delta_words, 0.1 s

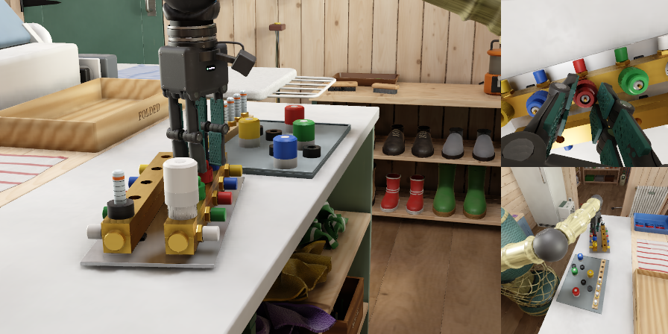R -75 257 937, 1 100 0, -61 1 -79, 27. Camera 350, -1 28 96, 100 2 0

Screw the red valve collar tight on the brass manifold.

R near 1 tipaway 0
